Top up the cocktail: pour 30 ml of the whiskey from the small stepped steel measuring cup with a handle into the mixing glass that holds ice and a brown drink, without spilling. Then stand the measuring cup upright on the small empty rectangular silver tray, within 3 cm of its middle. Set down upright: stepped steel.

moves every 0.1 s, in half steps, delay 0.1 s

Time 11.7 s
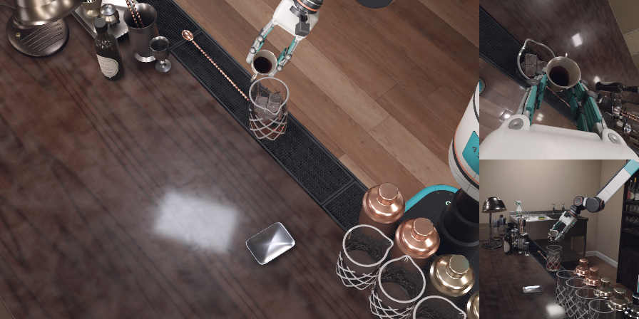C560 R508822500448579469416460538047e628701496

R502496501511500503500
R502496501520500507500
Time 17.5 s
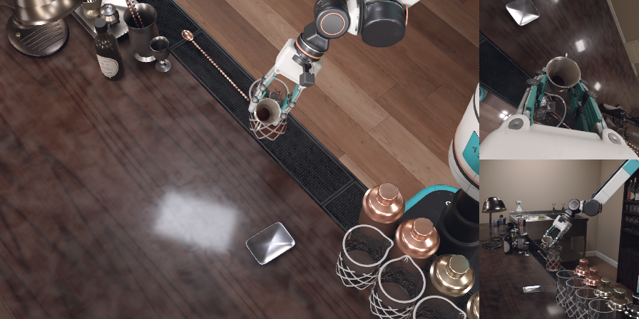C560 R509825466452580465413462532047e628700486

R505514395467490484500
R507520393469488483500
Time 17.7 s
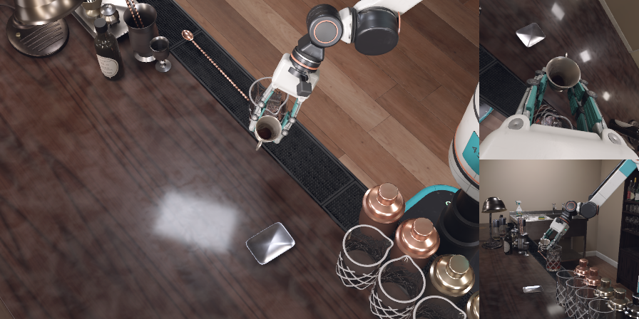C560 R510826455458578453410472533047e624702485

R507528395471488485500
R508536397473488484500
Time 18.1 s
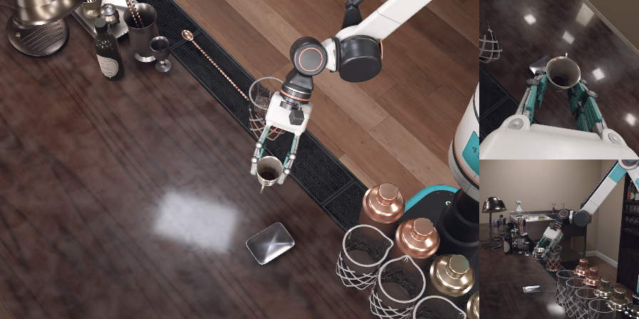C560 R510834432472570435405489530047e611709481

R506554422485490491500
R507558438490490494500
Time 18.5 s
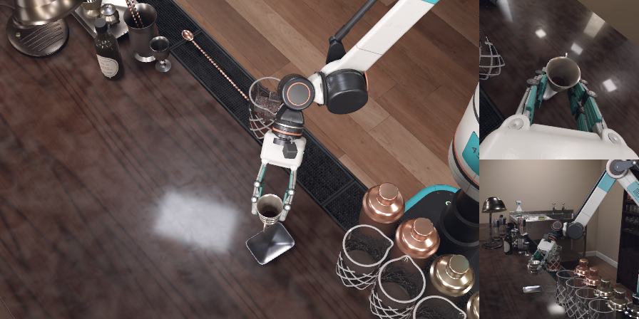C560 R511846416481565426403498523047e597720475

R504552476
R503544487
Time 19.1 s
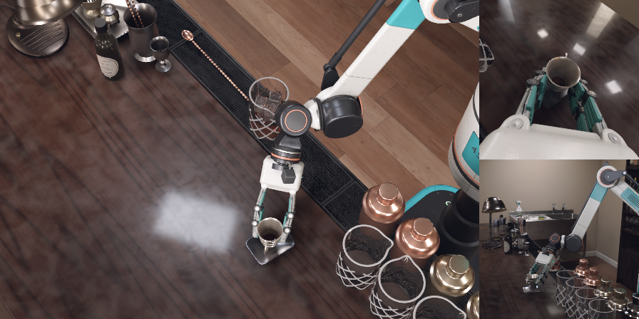C560 R511861411482565426403499523047e587731470

hold
hold
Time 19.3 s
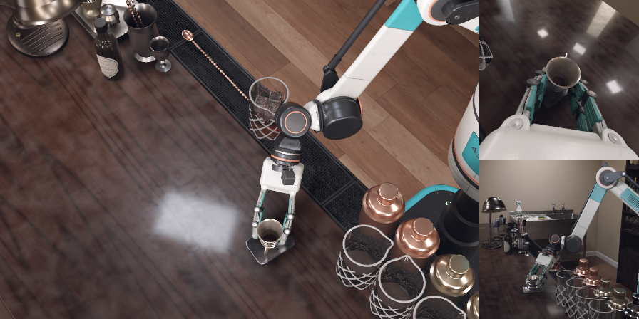C560 R511862411482565426403499522047e586732470

R504496499
hold
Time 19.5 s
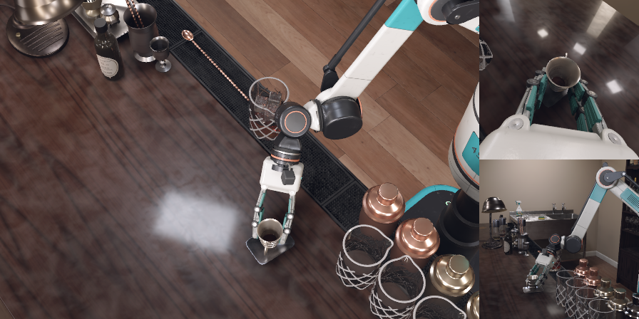C560 R511862411482565426403499522047e586732470

hold
hold
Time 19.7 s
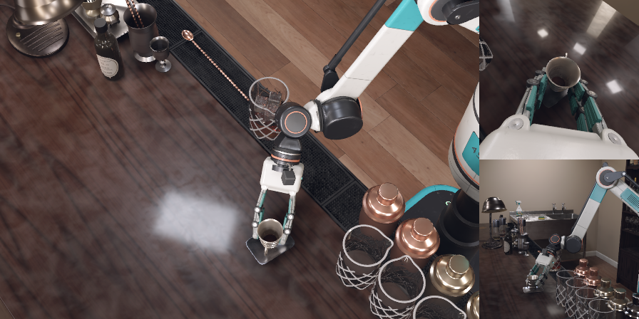C560 R511862411482565426403499522047e586732470

hold
hold
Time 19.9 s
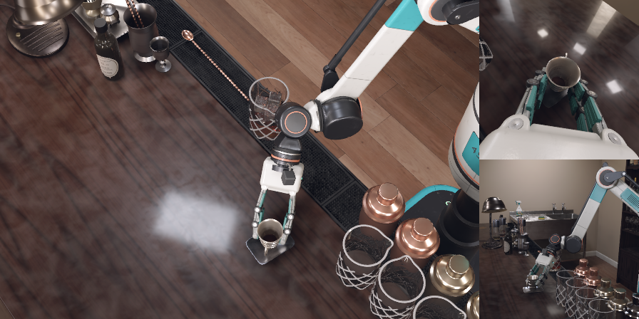C560 R511862411482565426403499522047e586732470

R502498499500500500531
hold
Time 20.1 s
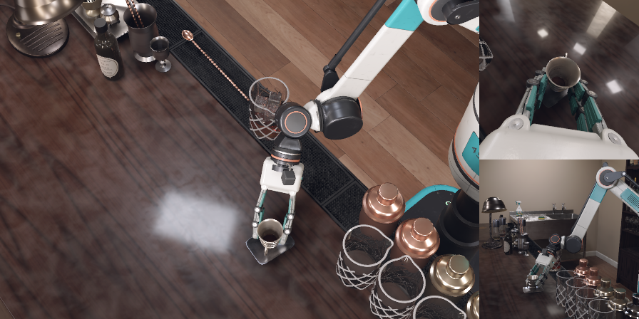C560 R511862411482565426403499523047e586732470

hold
hold
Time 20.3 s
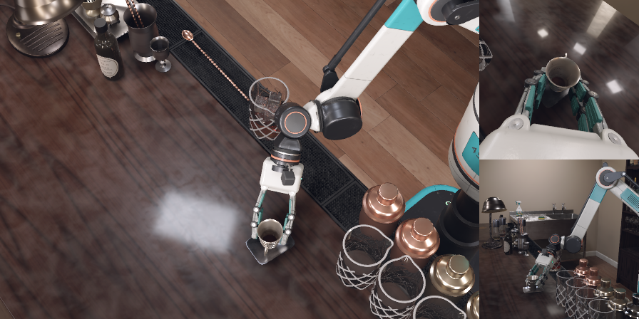C560 R511862411482565426403499522060e586732470

hold
hold
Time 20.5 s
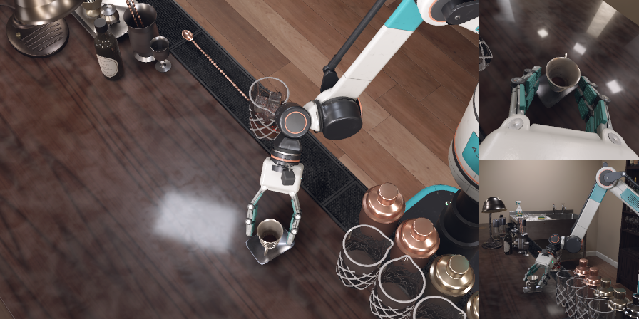C560 R511862411482565426403499522078e586732470

R503492503
R505478511
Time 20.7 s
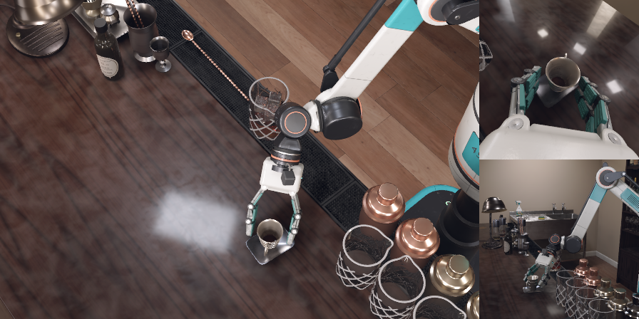C560 R511862411482565426403499522078e586732470

R508460521
R511440532
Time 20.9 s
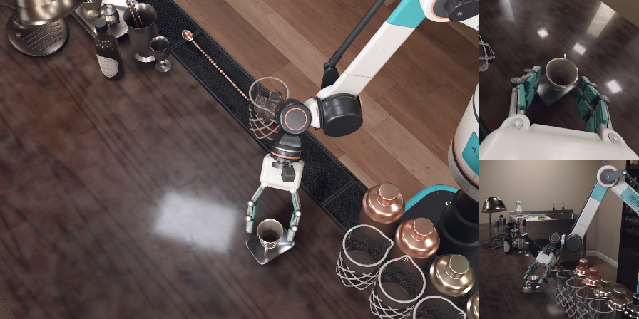C560 R511859413482565426403499523078e587731471

R513426542
R515420548
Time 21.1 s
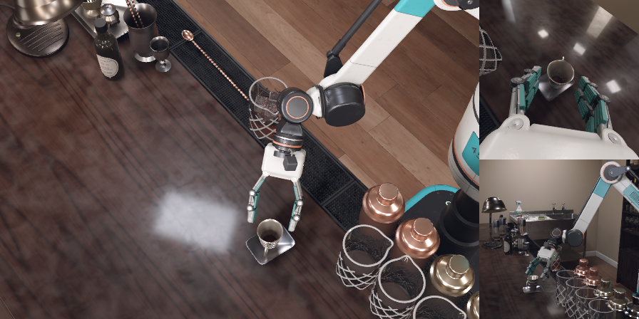C560 R512852417482565426403499522078e591726473

R514422546
R510436539
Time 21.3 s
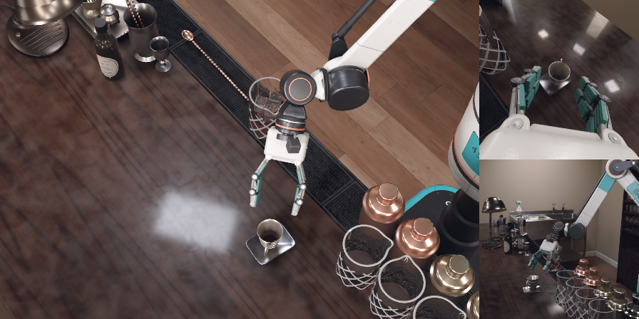C560 R514843422482565426403499522078e597720477

R507454527
R505476513
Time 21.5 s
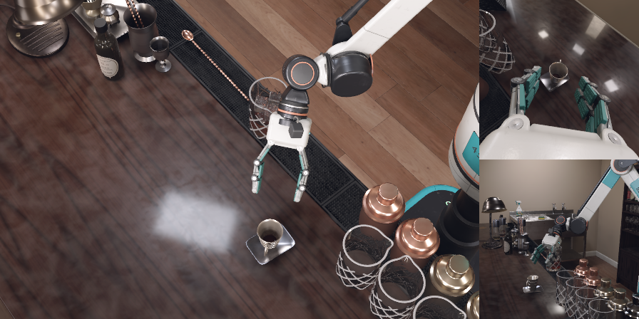C560 R514837426482565426403499522078e602715479

hold
R502498499
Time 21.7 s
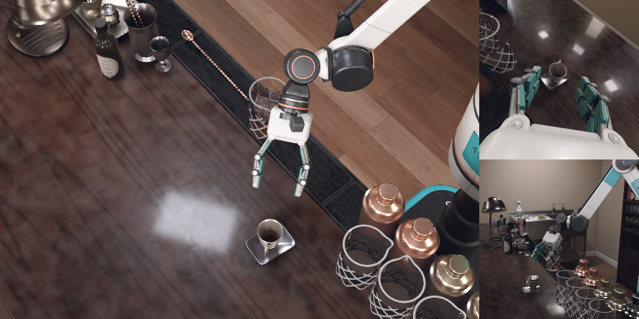C560 R515836427482565426403499522078e604714480

hold
hold
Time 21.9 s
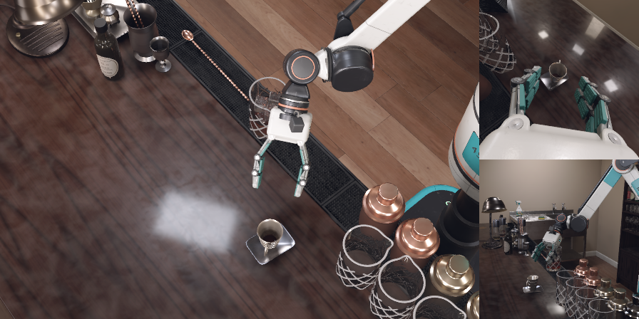C560 R515836427482565426403499522078e604714480

hold
hold
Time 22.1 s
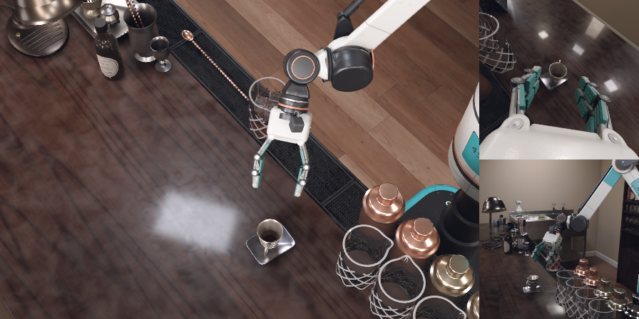C560 R515836427482565426403499522078e604714480

hold
hold
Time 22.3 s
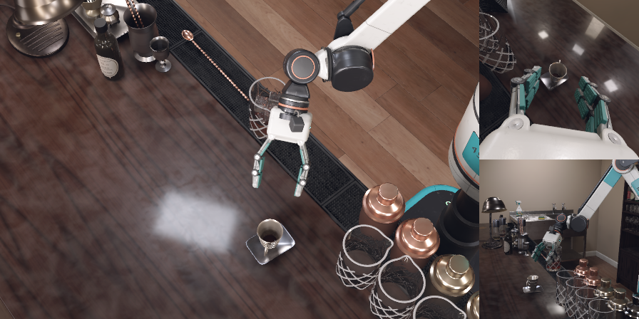C560 R515836427482565426403499523078e604714480

hold
hold
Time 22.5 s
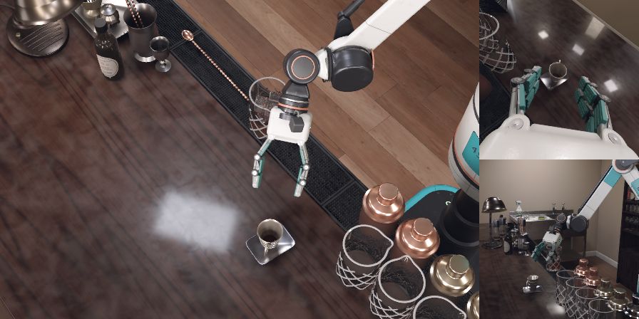C560 R515836427482565426403499523078e604714480

hold
hold
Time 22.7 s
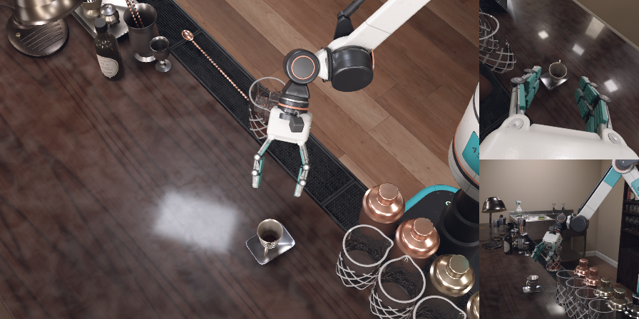C560 R515836427482565426403499523078e604714480

hold
hold
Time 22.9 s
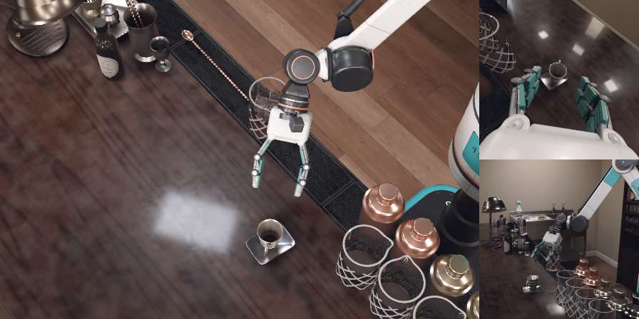C560 R515836427482565426403499523078e604714480

hold
hold
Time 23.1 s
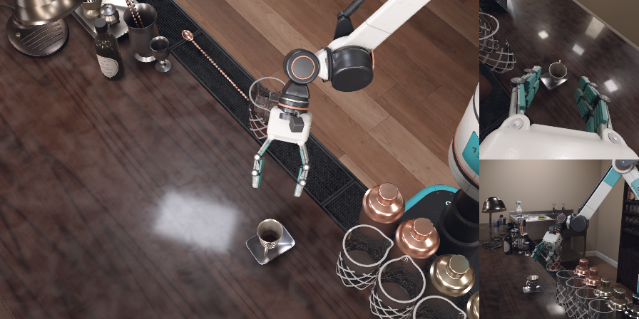C560 R515836427482565426403499523078e604714480

done
